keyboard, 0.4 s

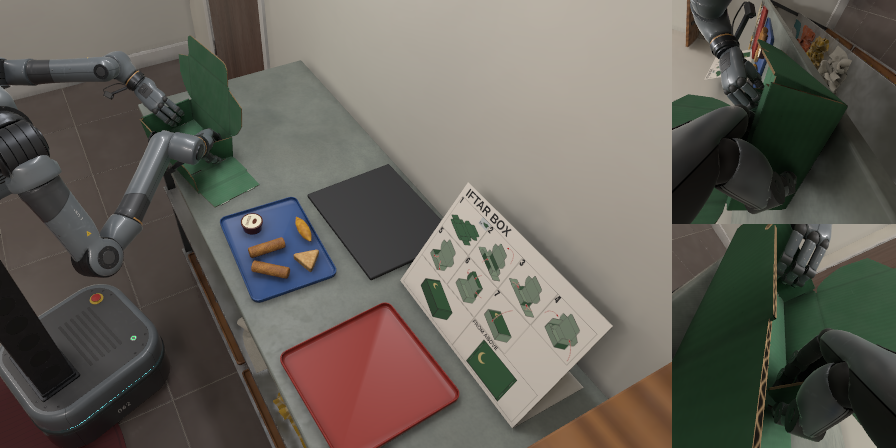R -350 1108 1314, 39 87 30, -30 -19 94, 6, tips 14 36 122, 24 57 123, 6 60 123, -14 63 122. L -512 1097 1486, 49 84 22, -58 12 81, 9, tips 18 -42 120, 25 -68 124, 6 -68 124, -14 -68 120. Base. Camera 1128, 0 73 69, 100 0 0

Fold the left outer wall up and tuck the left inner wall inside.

R> x2 index 0 -1 0 L> x9 thumb 1 -5 -2 index 0 4 -1 middle 0 3 0 ring 0 4 -1
